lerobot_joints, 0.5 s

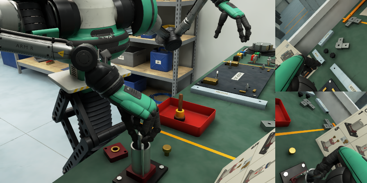R joints 112 65 -119 123 82 -40 15, 437 -143 124, 0 0 -100, 70 71 0, 4, tips 15 35 124, 24 53 126, 6 56 125, -10 43 56, -22 42 51. L joints -14 52 60 130 74 -103 6, 315 447 258, 1 0 -100, -100 0 -1, 96, tips 15 12 123, 21 -106 124, 4 -106 125, -12 -107 122, -28 -104 102. Torso joints 319. Base. Camera 777 -443 435, -69 60 -40, 66 75 -2
{"right_j1.pos": 112.4, "right_j2.pos": 64.9, "right_j3.pos": -118.7, "right_j4.pos": 122.5, "right_j5.pos": 81.8, "right_j6.pos": -40.0, "right_j7.pos": 15.2, "right_grip.pos": 5, "right_thumb_x.pos": 14.6, "right_thumb_y.pos": 34.8, "right_thumb_z.pos": 124.3, "right_index_x.pos": 23.8, "right_index_y.pos": 52.6, "right_index_z.pos": 125.9, "right_middle_x.pos": 5.5, "right_middle_y.pos": 55.7, "right_middle_z.pos": 125.2, "right_ring_x.pos": -10.5, "right_ring_y.pos": 43.0, "right_ring_z.pos": 55.8, "right_little_x.pos": -21.8, "right_little_y.pos": 41.6, "right_little_z.pos": 51.2, "left_j1.pos": -14.3, "left_j2.pos": 52.2, "left_j3.pos": 60.5, "left_j4.pos": 130.3, "left_j5.pos": 73.7, "left_j6.pos": -102.8, "left_j7.pos": 5.9, "left_grip.pos": 100, "left_thumb_x.pos": 15.1, "left_thumb_y.pos": 12.0, "left_thumb_z.pos": 123.1, "left_index_x.pos": 21.1, "left_index_y.pos": -105.7, "left_index_z.pos": 124.2, "left_middle_x.pos": 4.0, "left_middle_y.pos": -106.2, "left_middle_z.pos": 125.3, "left_ring_x.pos": -12.5, "left_ring_y.pos": -106.9, "left_ring_z.pos": 121.5, "left_little_x.pos": -28.1, "left_little_y.pos": -104.4, "left_little_z.pos": 102.2, "t1.pos": 318.8, "forward.pos": 0.0, "left.pos": 0.0, "turn_left.pos": 0.0}

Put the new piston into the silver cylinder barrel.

{"right_j1.pos": 112.8, "right_j2.pos": 65.1, "right_j3.pos": -118.4, "right_j4.pos": 122.7, "right_j5.pos": 82.3, "right_j6.pos": -40.5, "right_j7.pos": 15.1, "right_grip.pos": 12, "right_thumb_x.pos": 14.8, "right_thumb_y.pos": 30.8, "right_thumb_z.pos": 124.8, "right_index_x.pos": 24.1, "right_index_y.pos": 56.7, "right_index_z.pos": 126.1, "right_middle_x.pos": 5.5, "right_middle_y.pos": 59.8, "right_middle_z.pos": 125.7, "right_ring_x.pos": -10.3, "right_ring_y.pos": 42.9, "right_ring_z.pos": 55.7, "right_little_x.pos": -21.1, "right_little_y.pos": 40.8, "right_little_z.pos": 51.9, "left_j1.pos": -14.3, "left_j2.pos": 52.2, "left_j3.pos": 60.5, "left_j4.pos": 130.3, "left_j5.pos": 73.7, "left_j6.pos": -102.8, "left_j7.pos": 5.9, "left_grip.pos": 100, "left_thumb_x.pos": 15.1, "left_thumb_y.pos": 12.0, "left_thumb_z.pos": 123.1, "left_index_x.pos": 21.1, "left_index_y.pos": -105.7, "left_index_z.pos": 124.2, "left_middle_x.pos": 4.0, "left_middle_y.pos": -106.2, "left_middle_z.pos": 125.3, "left_ring_x.pos": -12.5, "left_ring_y.pos": -106.9, "left_ring_z.pos": 121.5, "left_little_x.pos": -28.1, "left_little_y.pos": -104.4, "left_little_z.pos": 102.2, "t1.pos": 318.8, "forward.pos": 0.1, "left.pos": 0.1, "turn_left.pos": 0.0}
